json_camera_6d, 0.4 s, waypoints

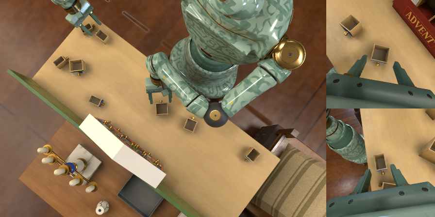R -307 -359 1298, 45 43 78, -62 78 -8, 52. L -10 -37 1263, 5 64 77, -100 9 -1, 70. Base. Camera 1335, 0 -10 -100
{"right": {"position": [-0.307, -0.359, 1.298], "rotation": [0.648, 0.448, -0.616, -0.616, 0.784, -0.078], "gripper": 0.052}, "left": {"position": [-0.010, -0.037, 1.263], "rotation": [0.071, 0.766, -0.638, -0.996, 0.085, -0.009], "gripper": 0.070}, "base": [0.000, 0.000, 0.000]}

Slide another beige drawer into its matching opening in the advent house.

{"right": {"position": [-0.298, -0.347, 1.343], "rotation": [0.661, 0.443, -0.606, -0.602, 0.795, -0.076], "gripper": 0.052}, "left": {"position": [-0.006, -0.022, 1.310], "rotation": [0.059, 0.774, -0.631, -0.998, 0.067, -0.011], "gripper": 0.070}, "base": [0.000, 0.000, 0.000]}
